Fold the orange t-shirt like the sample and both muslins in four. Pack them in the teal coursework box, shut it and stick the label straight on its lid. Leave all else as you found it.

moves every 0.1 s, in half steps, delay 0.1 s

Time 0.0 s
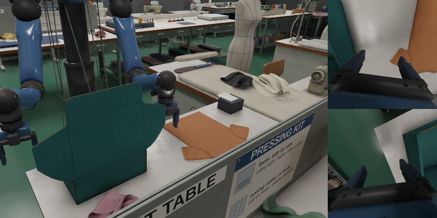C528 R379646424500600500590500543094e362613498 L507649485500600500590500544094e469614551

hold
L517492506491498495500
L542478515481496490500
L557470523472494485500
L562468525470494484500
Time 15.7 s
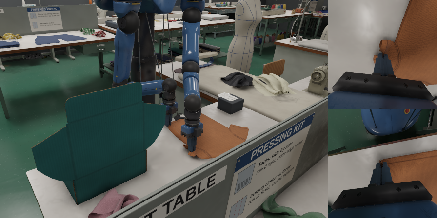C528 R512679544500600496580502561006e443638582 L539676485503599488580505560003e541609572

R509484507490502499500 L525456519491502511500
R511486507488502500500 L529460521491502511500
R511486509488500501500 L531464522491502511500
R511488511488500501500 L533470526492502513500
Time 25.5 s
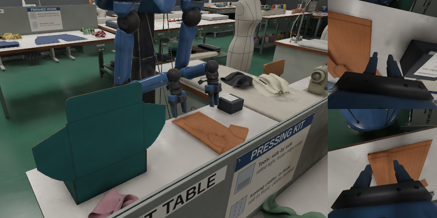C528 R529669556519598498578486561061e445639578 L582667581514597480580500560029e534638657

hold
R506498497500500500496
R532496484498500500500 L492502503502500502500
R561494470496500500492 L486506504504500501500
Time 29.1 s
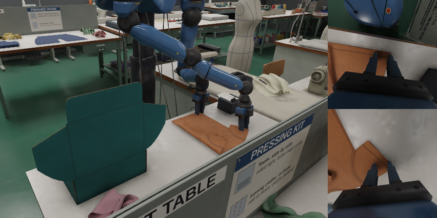C528 R616680539510599488580500560029e540588559 L560681583500600499580500561029e539638658

R498506496
R498506496500500502492 L498506500500500500496
R497506494e484530502 L498506498
R496506497500500500496e478552503 L498506498502500500496
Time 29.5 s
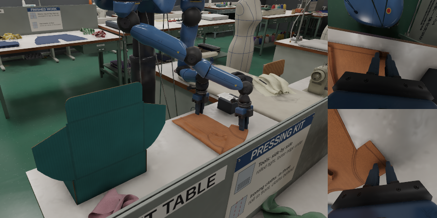C528 R616680539509599488580500560021e540586559 L560681583500600499580501561020e539637658

R494506497e474552503 L496506497
R491506495498500500496e482536502 L496506497500500500496
R491506495e490524501 L496506497
R492506497500500502496e492516501 L496506499500500500497
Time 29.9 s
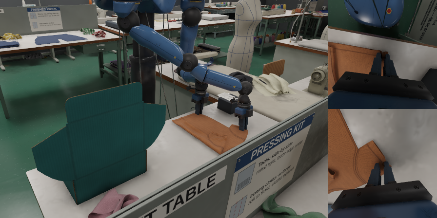C528 R615680538510599487580500560014e536594560 L559681582500600499579500561012e539638658

R494506497 L496506499
R494506497500500500497 L496506499502502500497
R494506497 L496506497
R492506497500500502495 L496506497
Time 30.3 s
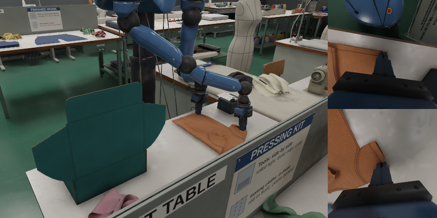C528 R614680538510599488580499560005e534597559 L558681581500600500580500560003e540638658

R494506497
R496506497
hold
R496506499
hold
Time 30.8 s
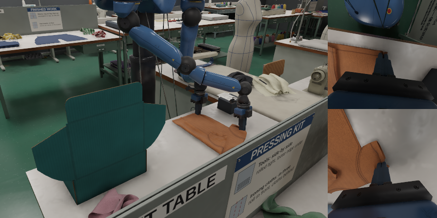C528 R614680537509599488580500560001e533598559 L558681581500600500580500560003e540638657

hold
hold
R496490497502498498500 L500498498500500498500
R491474495503498496500 L498490498500500496500
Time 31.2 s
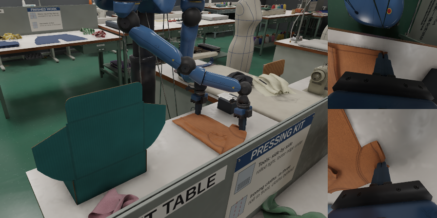C528 R613680537510599488580500560001e533599559 L558681581500600500580500560003e540638657

R489460491505498493500 L498486496497500494500
R485452490507498491500 L496482497497498490500
R478450487509498489500 L494480497497498490500
R474452483511498489500 L491480495497500490500
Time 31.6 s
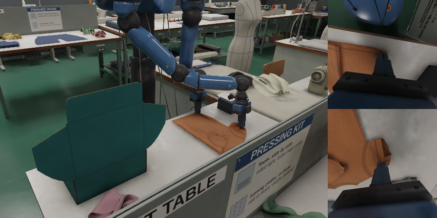C528 R611671535516599493579492561001e525609558 L557677580506600498579496561003e541638658

R469456478511498491500 L491482493497500488500
R465460474511498491500 L489484491499500488500
R462466470511498489500 L487486492499500488500
R462470470511498489500 L487488490497498488500
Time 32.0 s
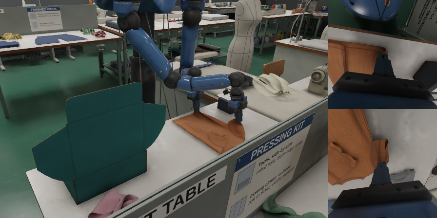C528 R604661530524597501577480561001e516617555 L555674579515599496579491561003e543638658

R460476471511498489500 L487490490497498490500
R458480469509498489500 L484492488497500490500
R458488467509498489500 L484496488497500488500
R460494469509498491500 L485498490497498488500
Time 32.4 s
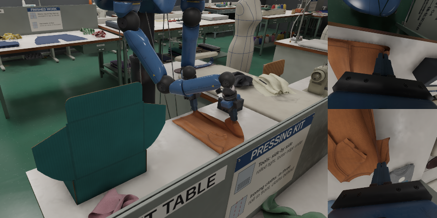C528 R595656523532594508574469560001e507622552 L552672576523597494577486562003e545638656

R475496481507498495500
L498498498
R500500500500500500500
hold
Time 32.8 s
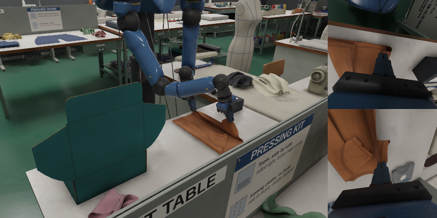C528 R590656519536593513572464560001e503624550 L550671575527596493576483563003e546638655

hold
hold
hold
hold
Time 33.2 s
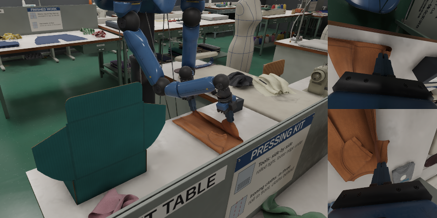C528 R590656519536593512572464560001e502625550 L550671575527596493576484563003e546638655

hold
hold
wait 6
R476502483505498493500 L489498491499500494500
R451508464512498484500 L478494485499498488500
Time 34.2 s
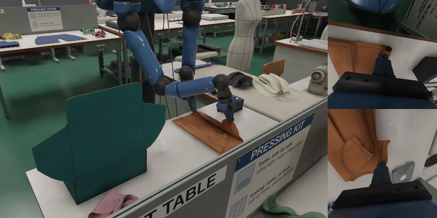C528 R590656519535593512572465560001e502625550 L550671575527596493576484563003e546638655

R442518457516498482500 L473496481499498488500
R446528458514496482500 L473500481501498490500
R453536464512496482500 L476506483501498492500
R460542471510498485500 L480512484499498494500
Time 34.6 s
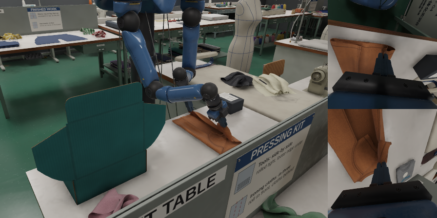C528 R579660511546586522565450557001e492629547 L545671572535594493574478564003e547639649

R467542476511498489500 L482516486498498496500
R473540479509498489500 L484520488498500496500
R478540485507500491500 L487522490
R485538490505500493500 L489520491
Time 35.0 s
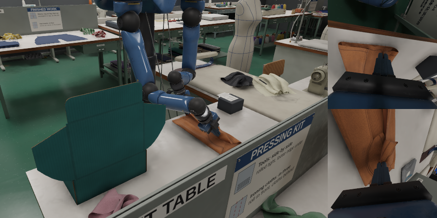C528 R572669505554579530559440554001e485631546 L541674568539592492572475565003e546640645

R493522495 L493512495
hold
hold
hold
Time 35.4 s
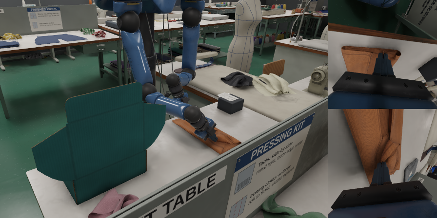C528 R569674504556576531557436552001e484631546 L540677567539592492572475565003e546640644

hold
L498498502
hold
hold
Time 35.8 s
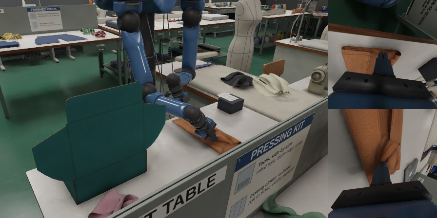C528 R569674504556576531557437553001e484631546 L540677567539592492572475564003e546640645

L500500500
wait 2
R500500500498500502500 L500500502500500502500
R502502502497500504510 L502500502501500506506
R502500502495502507508 L502500502501502508500
R502498500495502507517 L502500502501502508513
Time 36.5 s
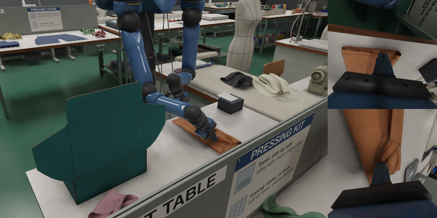C528 R570674504555578530558438553001e484631546 L540677567537593492573477564003e546640645

R500498500495500507500 L500500500503500508500
R500500500493500509500 L498498498503502508500
R496502499488502516500 L498498498501502512500
R494504497483504522500 L496498497498502516500
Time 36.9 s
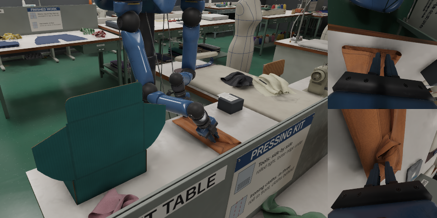C528 R570674504551582526562444556018e485631546 L540677567531595493575480563016e546640645

R493504495481504525500 L493498495498504516500
R493502495481504525500 L494498497498504516500
R489502493485504522500 L493498495498502514500
R485502490486504520500 L491498493497500510500
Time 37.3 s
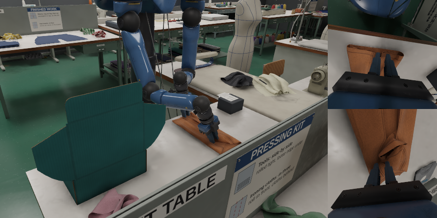C528 R568675503536592513571464560018e488631548 L539677567519598492578490561016e546639647

R482502488486502518500 L489498491497502508500
R483500490488502516500 L489498493497502506500
R483500490488502516500 L491498493499500506500
R485496492488502516497 L497494494497500506505
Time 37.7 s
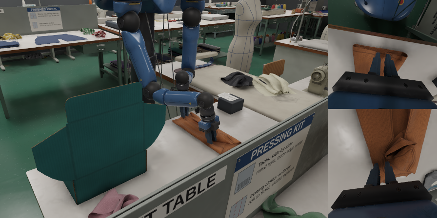C528 R565675501523597503577480561018e490630549 L537676565512599489579497561016e545639647

R486484502489502511500 L520478496492500501500
R489468511489502507495 L542462499489502493510
R488462518491502505500 L555452501487500490500
R490462519491502505497 L557452501484500488504
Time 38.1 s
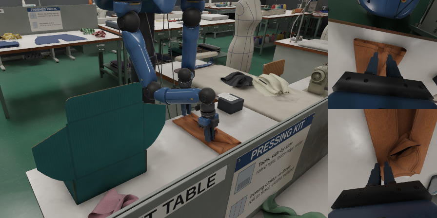C528 R562672501514599494579492561013e490631551 L541672564511598484580500560026e545639648

R490462517491502505500 L556452499484500488500
R492464515493500505500 L552454499487500490500
R493478511 L532472498493500493500
L510490499
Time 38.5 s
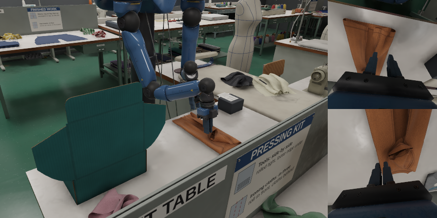C528 R560663505511599487580499560010e490632554 L553661564519595474580501560030e545639652

R500500500500500500500
hold
hold
hold
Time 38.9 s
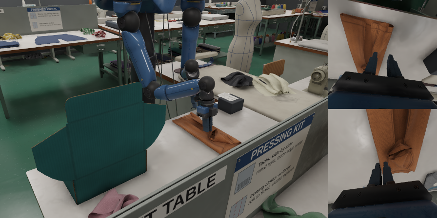C528 R559663505510599486580500560010e490632554 L554660564520594473580500560030e544639652

L500500500
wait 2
R525504519500500502500 L530498510502508498503
R549508538502500502503 L557496519503518494504
R560508545502500502500 L569496524503522494500
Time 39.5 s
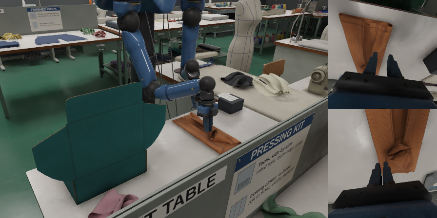C528 R561663507510599487580500561010e491631554 L556660564520594473581499558030e544639653

R560508545502500502500 L570496526505522493506
R558508543502500502500 L567496524505520493500
R554512544504500501496 L567496522505520493500
R548526542506500503500 L566498516507522495500
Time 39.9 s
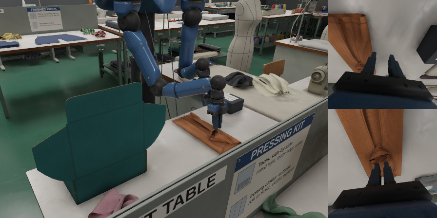C528 R575665516508599488580501561013e500628556 L572659570520594473590494544036e540638655

R539538539509500505500 L564498508510522497500
R521534526507500505500 L555500501510520499500
R503524510 L546500496508518497500
R494518501502500500500 L540498495508516497500
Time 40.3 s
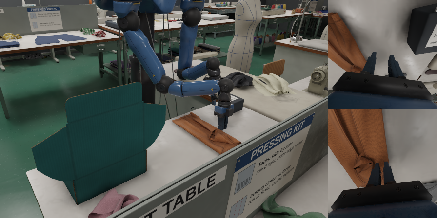C528 R583672524504600493580501560013e506624556 L585659572517595475595490528036e539639648

R490514499502500500500 L536498496508516497500
R482508498 L529498492506518497500
R473504495 L523500487506518497500
R471500494 L520500485504516498500
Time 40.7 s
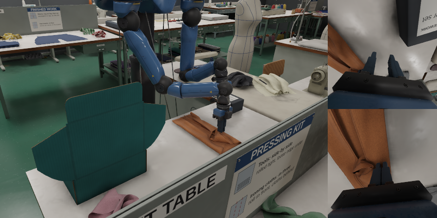C528 R581675524504600494580500560006e504626557 L593659571516596478598487515036e543640641

R471500494 L521498487503516496500
R469500496 L519500488503518496500
R469500496 L516500486504518498500
R467500494 L510500481504516498500
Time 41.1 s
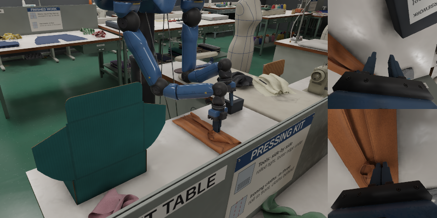C528 R574675523505600494580500560006e499629557 L598659568516596479599484501036e546640637

R465500494 L505498475504516498500
R465500494 L501498474504518498500
R465502494 L500500472503518496500
R465500494 L501500474503518496500
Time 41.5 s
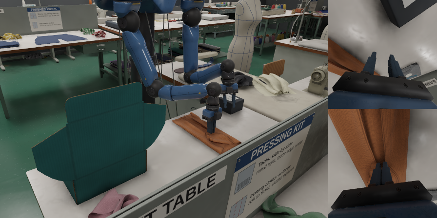C528 R567675522504600494580500560006e493632558 L599659563514597480598483488036e550639632

R465498492500498502508 L502498471504518498500
R473482481496488499500 L501498464506518497500
R482466468490476497516 L498500456506520497500
R485456464488470498500 L498500452504520500500
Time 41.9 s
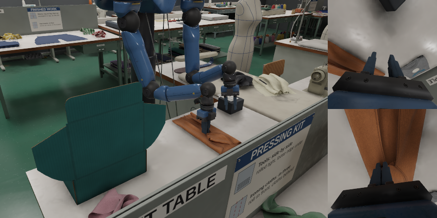C528 R560674519505600493577500564013e487634559 L600659556514597481595481474036e553638627

R485456462488470498508 L498500452504520500500
R487458463487470496500 L498498452506520497500
R488460467487472496500 L498498456506520497500
R491474479494484499500 L499498474
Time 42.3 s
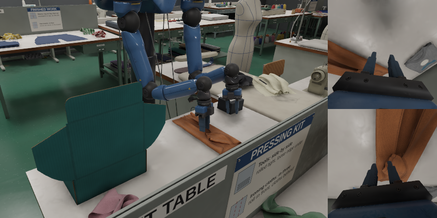C528 R557664511510598486561505579030e486634558 L599659545513598483589481458036e556636618

R497492492498494500500 L499500492500504500500
L500500500
hold
L500500500
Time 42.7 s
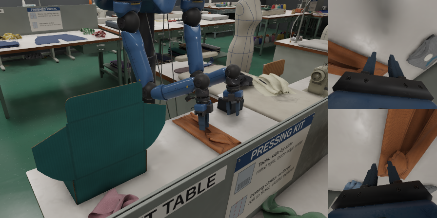C528 R555661508513598483554507584030e485634558 L599659541512598484586482453036e558635615

R505502491500486504500 L500504488502504500500
R512506482501472506503 L501506474504508501500
R515506478501468506500 L500508466504510501500
R515506478501468506504 L500508466504512501503
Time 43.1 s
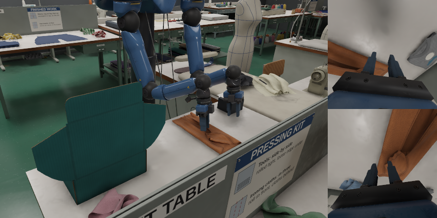C528 R557662507512598485545508589030e487633556 L599660539511598485585483450036e559634612

R515506478501466506500 L500508468504510501500
R514506480501466506505 L500508468504510503500
R514504480501466506500 L500508468504510503500
R515506478501466506500 L500508468504510501500
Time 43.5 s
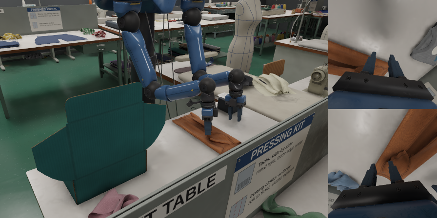C528 R560663502510599489521509597035e491630552 L599662531509599488581486443039e561631606

R515506478501468506500 L500508468504510501500
R513506478501468508503 L500508468504510501500
R513504478501466508500 L498508470504512501500
R513504478501466506500 L498508470504510501500
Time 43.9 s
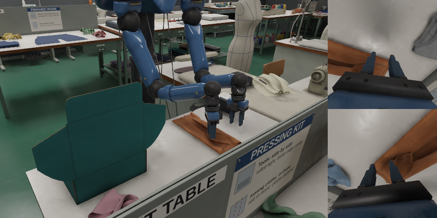C528 R563665497508599492495508600038e496627547 L599664524506599491577489436039e563628599

R514506480501468506500 L500506468504510501500
R514508480501468506500 L500508468506510501500
R518512480503470506500 L500516468506512503500
R520520479507472505500 L500522466507512505500
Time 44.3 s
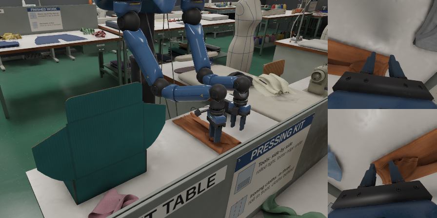C528 R566667492504600495469507595038e501623543 L599666517504600495571493430039e565623592

R522524481507472505500 L499526464507512507500
R520526481507474507500 L499526464509512507500
R520524481509474507500 L500526466509512507500
R520522481509474505500 L500522468507510505500
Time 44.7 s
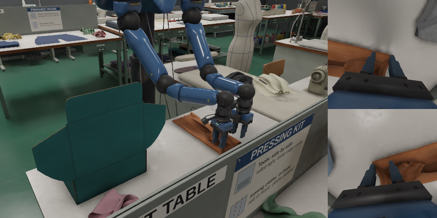C528 R571672488500600500450500586038e508615537 L599672509499600501564501424039e568615582

L499514480502506504500
R502502498500496500500
R498500502
hold
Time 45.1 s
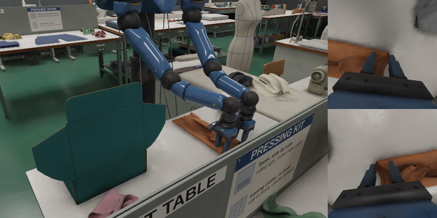C528 R574675485497600504440495580038e513609532 L599675505496600504560506420039e571607576

hold
hold
R502516502 L500516500
R504528501 L498528500
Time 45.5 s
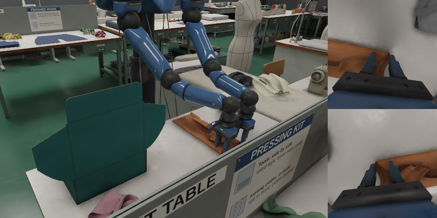C528 R573675485497600504440495580038e512609532 L599675505496600504560505421039e571607576

R502524502 L498524500
R500514502 L500514500
R500510500 L500510500
R500508500 L500508500
